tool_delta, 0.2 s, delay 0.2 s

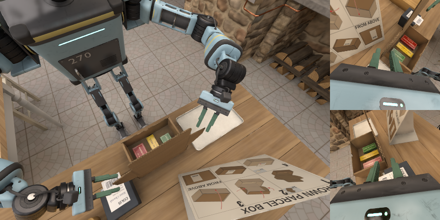R -179 555 27, 79 56 25, 30 0 -95, 32. L 133 517 215, -36 68 -64, -87 1 50, 26. Camera 1508, -2 88 48, 100 2 0

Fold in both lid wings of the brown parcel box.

R502499518499500501468 L500503519500500500474
